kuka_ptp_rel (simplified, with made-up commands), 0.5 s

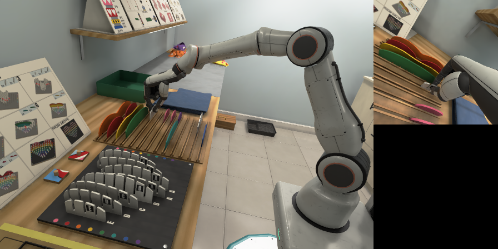R joints 27 27 85 22 39 -58, 741 -249 875, 8 1 -100, 100 -2 8, 0, tips 21 57 176, 23 77 178, 9 61 101, -14 57 90, -30 56 81. Torso joints 354. Base. Camera 407 641 1302, 17 -87 -46, -96 -25 12

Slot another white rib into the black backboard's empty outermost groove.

PTP_REL {A1 0.08, A2 -1.48, A3 -3.14, A4 -4.48, A5 4.70, A6 2.60}
SET_thumb({thumb_x 0.1, thumb_y 1.1, thumb_z -0.6})
SET_index({index_x 0.2, index_y -1.0, index_z -0.4})
SET_middle({middle_x 0.1, middle_y 0.2, middle_z -5.7})
SET_ring({ring_x 0.2, ring_y 0.9, ring_z -6.3})
SET_little({little_x -0.3, little_y 1.7, little_z -5.0})
